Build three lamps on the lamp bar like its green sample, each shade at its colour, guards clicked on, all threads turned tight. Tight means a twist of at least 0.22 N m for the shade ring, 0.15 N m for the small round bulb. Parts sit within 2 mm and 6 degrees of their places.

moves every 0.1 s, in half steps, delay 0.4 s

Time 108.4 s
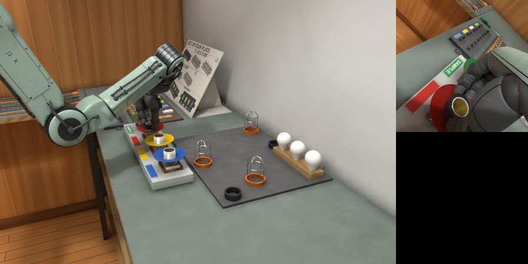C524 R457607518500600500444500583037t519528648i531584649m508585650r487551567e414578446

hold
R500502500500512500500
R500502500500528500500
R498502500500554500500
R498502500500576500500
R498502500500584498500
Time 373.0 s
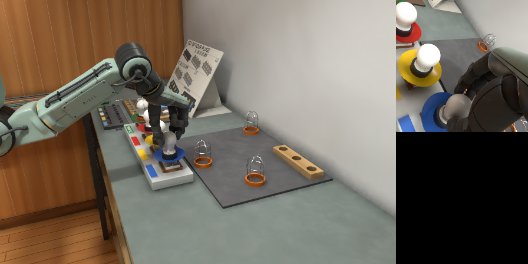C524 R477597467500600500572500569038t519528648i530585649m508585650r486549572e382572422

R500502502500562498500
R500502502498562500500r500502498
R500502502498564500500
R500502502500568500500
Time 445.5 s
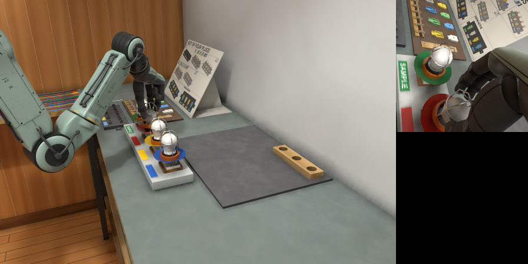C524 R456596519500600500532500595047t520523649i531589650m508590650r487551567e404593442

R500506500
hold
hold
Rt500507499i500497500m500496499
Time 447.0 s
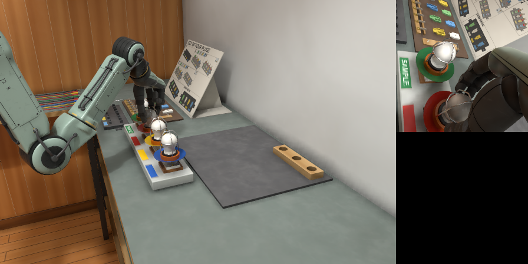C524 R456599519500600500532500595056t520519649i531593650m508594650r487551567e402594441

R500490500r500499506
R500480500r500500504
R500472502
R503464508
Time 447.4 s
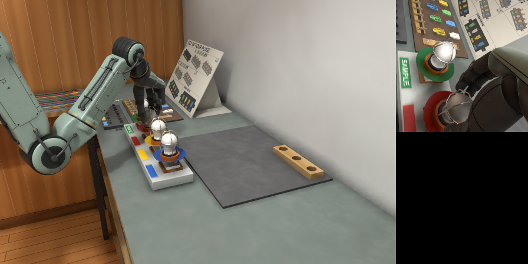C524 R456599519500600500532500595057t520518649i531594650m508595650r487549574e403594441

R507462518r500500501
R510464529
R512472533
R514482533
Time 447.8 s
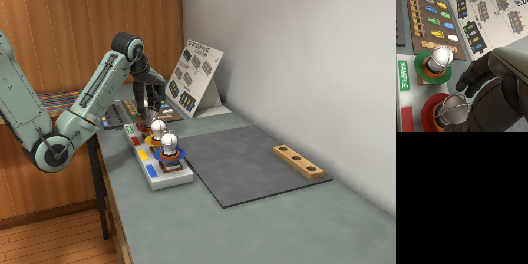C524 R456594519500600500532499595057t520518649i531594650m508595650r487548579e406592444

R510494525
R505504514
R502510506
R500516502
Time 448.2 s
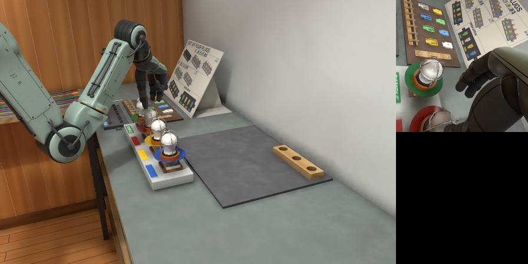C524 R459587525500600500532500595057t520518649i531594650m508595650r487548580e411589451

R500518500
R500522498t500501500
R502526500
R502528500t500501500
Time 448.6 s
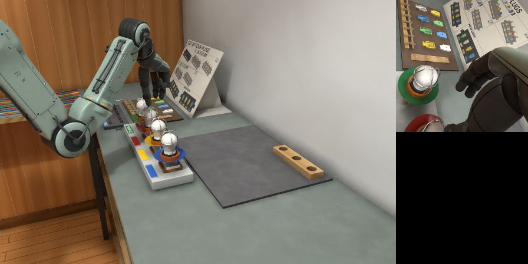C524 R460588528500600500532500595058t519517649i531594650m508595650r487548580e412589452

R500530500
hold
R502524500
R502516500t501501501
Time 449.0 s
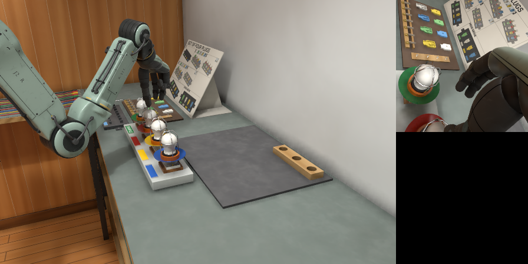C524 R460588528500600499532501595058t519517648i531594650m508595650r487548580e412588452

R500504500
R500490498t501502501
R500484498504500498500t501501501
hold
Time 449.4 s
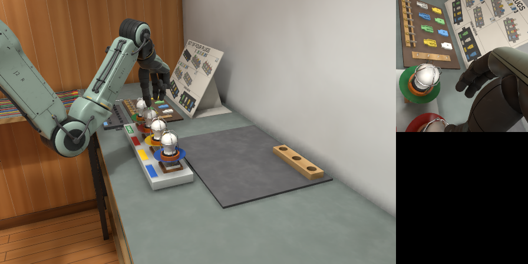C524 R460589528499600498532502595057t519518648i531594650m508595650r487548580e412588453

Rt500499500
hold
hold
R508484503t500497499i500503500m500502499
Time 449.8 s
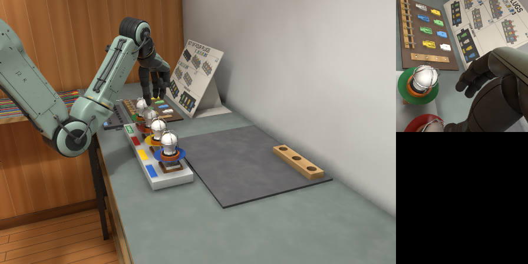C524 R460586528500600499532501595056t520519649i531594650m508595650r487548580e413588453

R518464507t500494500i500506501m500506500
R533442514t500494500i500506500
R547428519i500504500
R549434519
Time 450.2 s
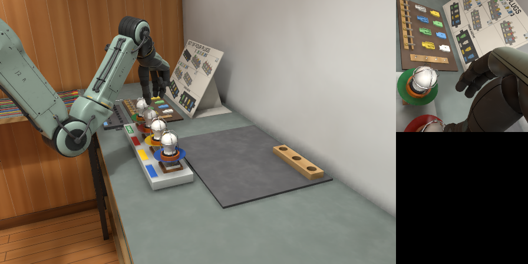C524 R461585528500600500532500595058t520518649i531594650m508595650r487548580e413588454

R543452517
R529484512
R516508507
R506512502
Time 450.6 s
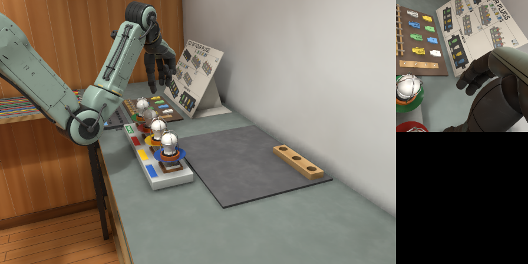C524 R468573532500600500532500595069t520512649i531600650m508600650r487548580e425579463

hold
R500502498
hold
hold
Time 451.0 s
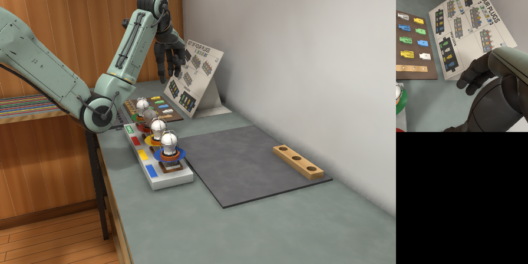C524 R474570534500600500532500595069t520512649i531600650m508600650r487548580e428577464

hold
hold
hold
hold
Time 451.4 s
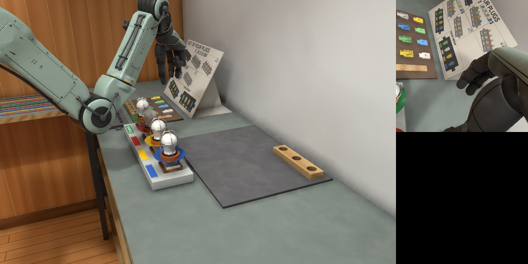C524 R474571534500600500532500595069t520512649i531600650m508600650r487548580e428577464

hold
hold
hold
hold
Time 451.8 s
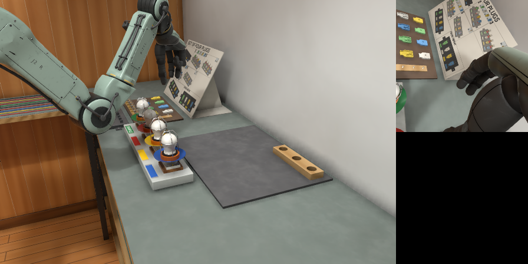C524 R474571534500600500532500595069t520512649i531600650m508600650r487548580e428577464

hold
hold
hold
hold
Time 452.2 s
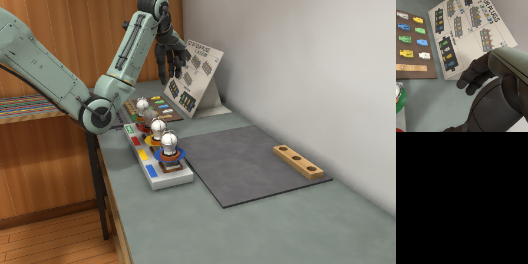C524 R474571534500600500532500595069t520512649i531600650m508600650r487548580e428577464

done
